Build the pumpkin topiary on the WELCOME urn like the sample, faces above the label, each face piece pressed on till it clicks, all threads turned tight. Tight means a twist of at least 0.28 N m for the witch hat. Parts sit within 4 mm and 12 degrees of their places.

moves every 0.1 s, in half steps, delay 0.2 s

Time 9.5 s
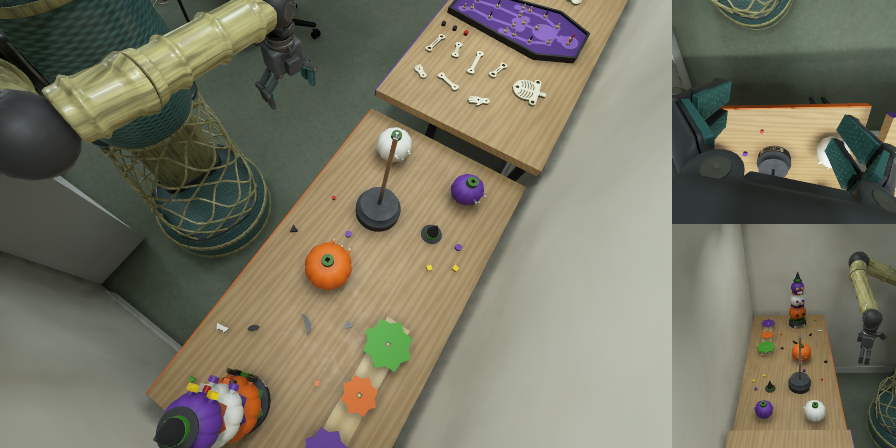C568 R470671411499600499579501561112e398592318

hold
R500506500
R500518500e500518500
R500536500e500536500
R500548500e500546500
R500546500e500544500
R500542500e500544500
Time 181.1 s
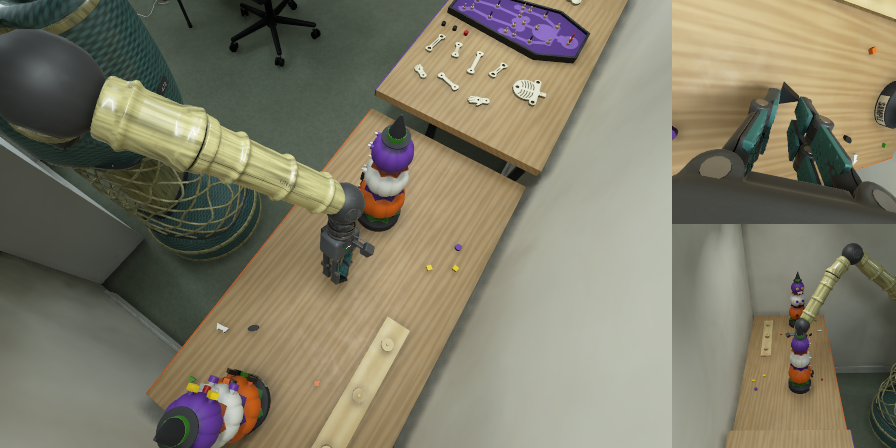C568 R499712303494591458429467438021e419573326

R497496549478494472500
R497496545480496473500
R496500540483496475500
R495500536487496478500e512502594
R495500538488494474500e508504553
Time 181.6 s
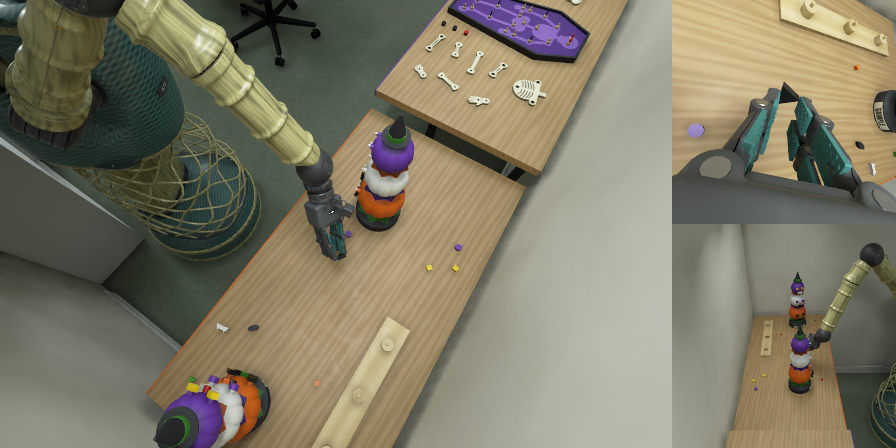C568 R498711318520576438424472441021e426564364

R496498542489494471500e506504534
R499498547488492466500e510508527
R498500551489490462500e516516518
R497500557489488458500e522522511
R498500561492486455500e527530508
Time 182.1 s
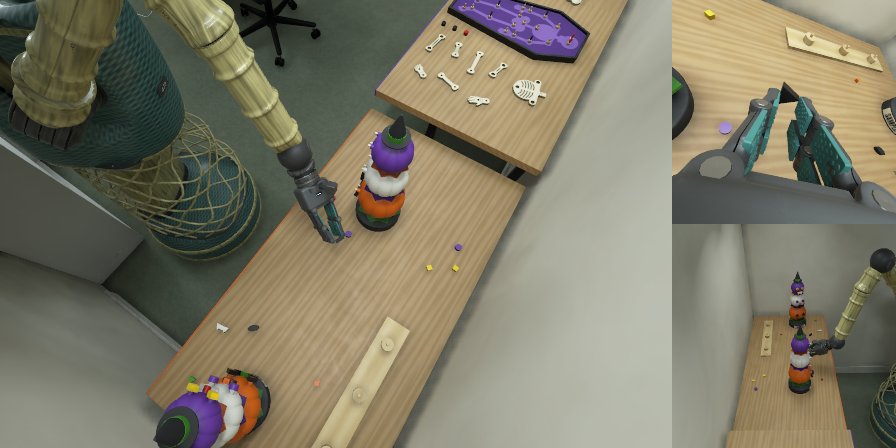C568 R497711329541560431422484440021e428565380

R497500565496486450500e535542510
R496502567498484448500e543552517
R496502569500482449500e548560522
R499502572502480447500e549568526
R503504575507478446500e551576529
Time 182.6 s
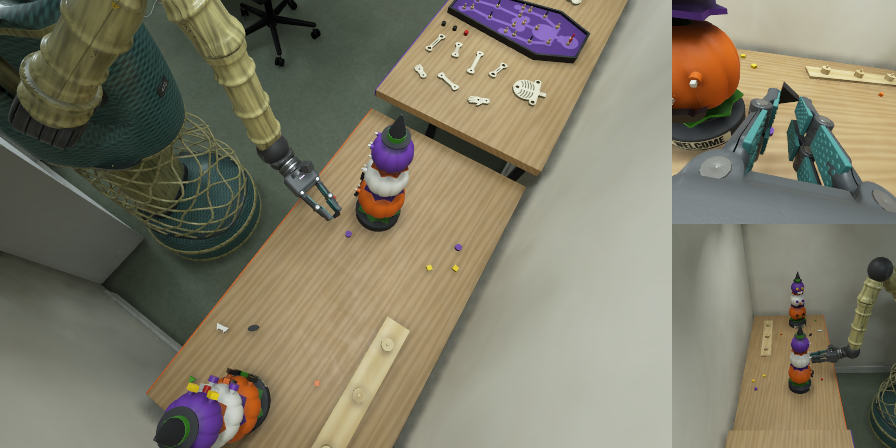C568 R496711346569532436429513430021e436573384

R509504572508478449500e549578528
R523504557508482459500e540566520
R535504535507486471500e529552509
R536502513504492482500e517532498
R530500497500496490500
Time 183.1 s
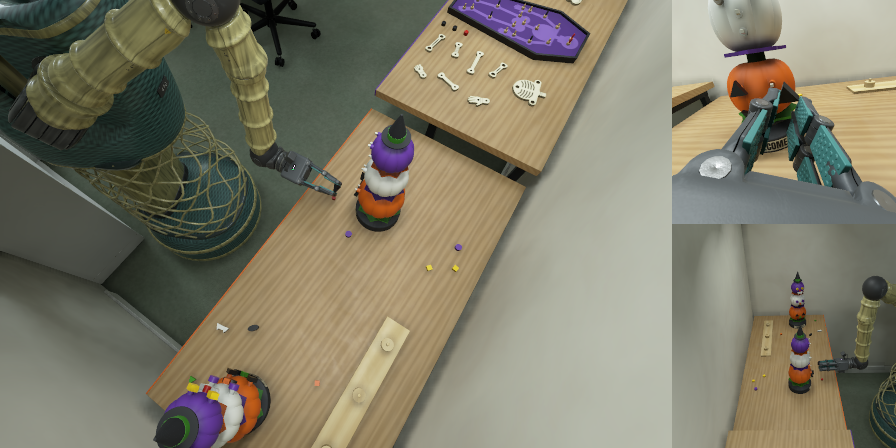C568 R497712363587503450454542422021e448591391

R516498494
hold
hold
hold
hold
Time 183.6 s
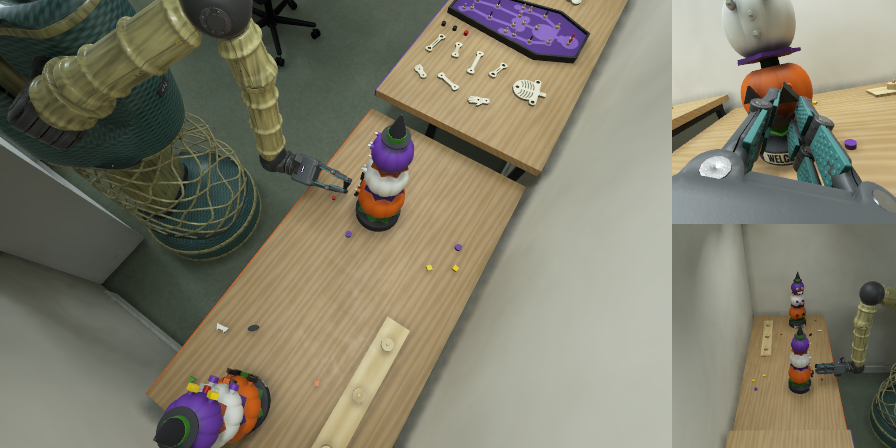C568 R504712366589493455464549420021e451596390

R500500500
R500502500
R500502498
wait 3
R488500507
R474500512501502502500
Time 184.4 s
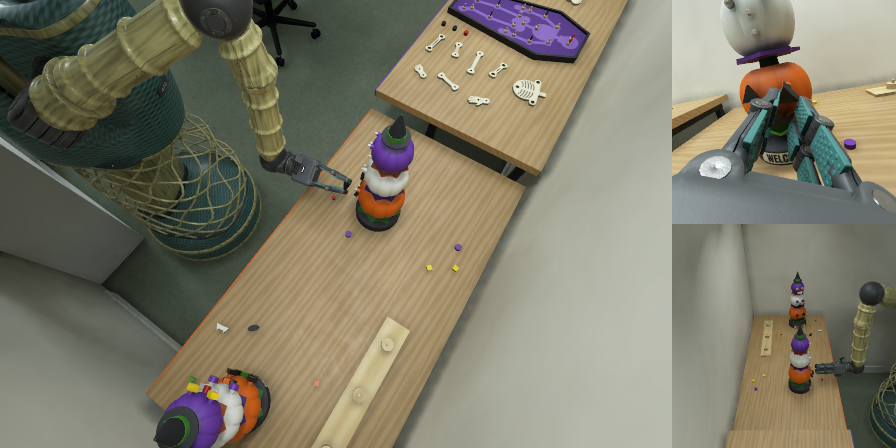C568 R504713365589493455464549420021e451596390

R463502510504512519500
R461506501505522538500e467438484
R468508486507524549500e457424465
R483510469508522553500e452424449
R495514453512518554500
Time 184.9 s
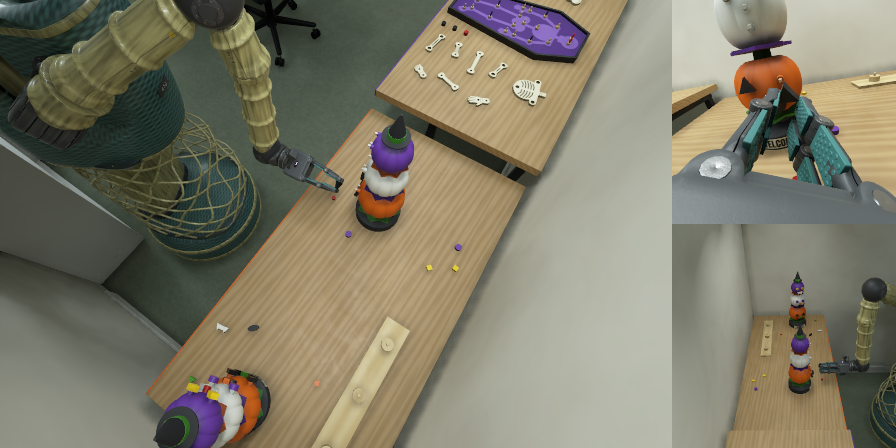C568 R499713367586502450454546424021e447589390

R503514445514514555500
R507514436516510553500
R513514429517508549500
R517514422518504545500e462468429
R519512420519502542500e471478442
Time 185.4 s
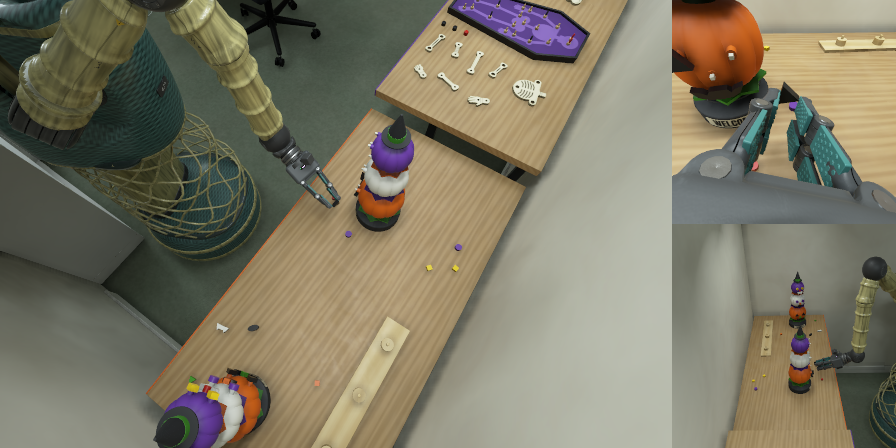C568 R496717354562549439424519438021e435572375

R521512423518502537500e481488460
R521508429515502532500e491496471
R519508437514500528500
R516506442515500524500
R515504446513500522500
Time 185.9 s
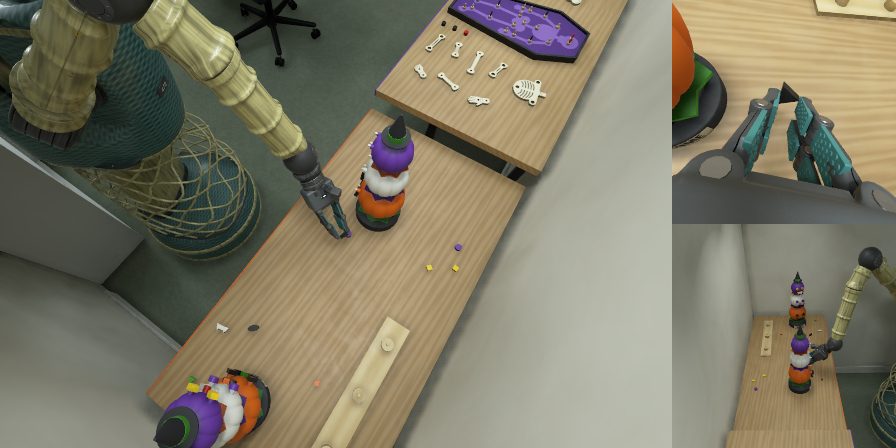C568 R501721333537577448419500442021e428567361

R514504450514500520500
R512504449515500522500
R513502446517498523500
R514500442521498524500e464556351
R513498437524498526500
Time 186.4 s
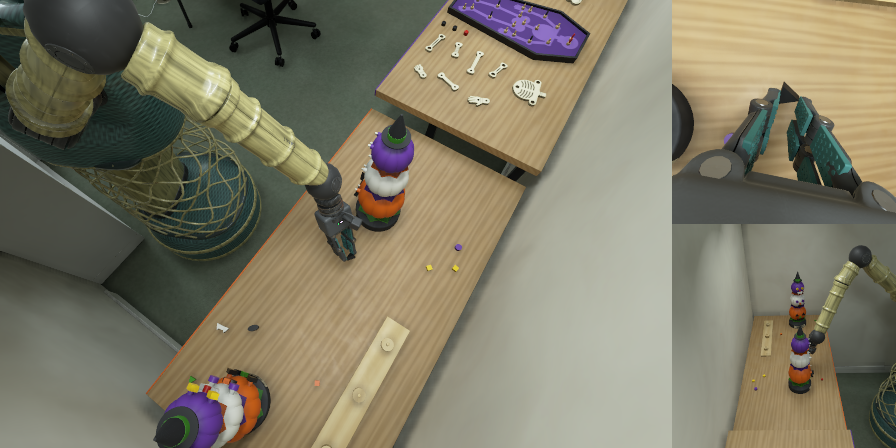C568 R505722318519589459419491442021e425572340

R512496433528498527500
R511494431532496528500
R508488426537496527500
R501482420541496524500
R490480411542496520500
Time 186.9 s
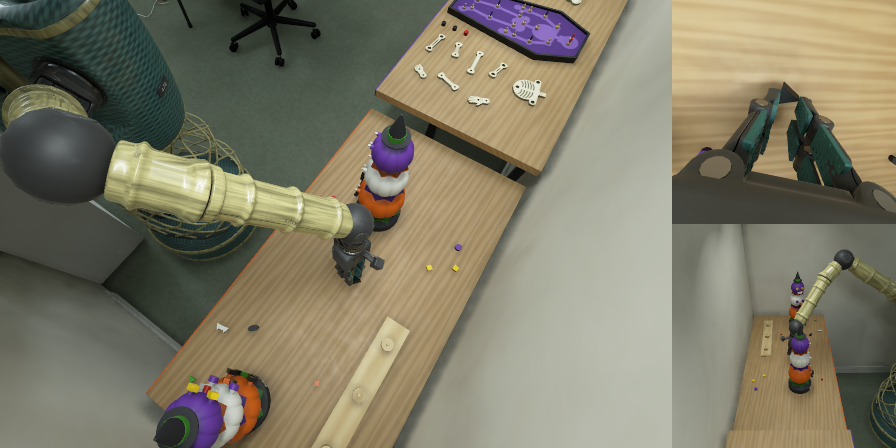C568 R509722303499598479423486438021e416590304

R484482406541494518500
R479502415534496514500
R479530433522498510500
R487554462511498505500e507558481
R495564486504498501500e511548490
